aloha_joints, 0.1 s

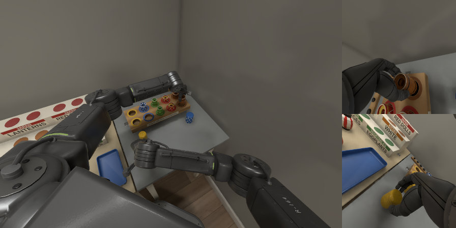R joints 50 -9 -95 97 23 -72 52, 286 243 55, 0 0 -100, 54 84 0, 41, tips 13 13 104, 20 66 105, 5 66 105, -9 34 55, -18 33 50. L joints 63 32 -72 71 43 -55 42, 669 182 81, 1 0 -100, -100 4 -1, 35, tips 14 -14 104, 19 -63 105, 4 -61 105, -9 -36 47, -18 -35 43. Torso joints 752. Base. Head 22 51. Camera 125 31 617, 59 24 -78, 37 -93 0
[1.098, 0.550, -1.256, 1.233, 0.748, -0.967, 0.741, 0.44, 0.014, -0.014, 0.104, 0.019, -0.063, 0.105, 0.004, -0.061, 0.105, -0.009, -0.036, 0.047, -0.018, -0.035, 0.043, 0.880, -0.160, -1.663, 1.691, 0.400, -1.257, 0.902, 0.50, 0.013, 0.013, 0.104, 0.020, 0.066, 0.105, 0.005, 0.066, 0.105, -0.009, 0.034, 0.055, -0.018, 0.033, 0.050, 0.752, 0.000, 0.000, 0.000, 0.383, 0.884]

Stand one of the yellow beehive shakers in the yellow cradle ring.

[1.091, 0.544, -1.259, 1.218, 0.743, -0.953, 0.740, 0.25, 0.013, -0.029, 0.101, 0.019, -0.055, 0.103, 0.005, -0.054, 0.103, -0.009, -0.036, 0.047, -0.018, -0.035, 0.043, 0.832, -0.155, -1.651, 1.671, 0.363, -1.246, 0.871, 0.41, 0.013, 0.016, 0.104, 0.020, 0.061, 0.105, 0.005, 0.061, 0.105, -0.009, 0.034, 0.055, -0.018, 0.033, 0.050, 0.753, 0.000, 0.000, 0.000, 0.381, 0.884]
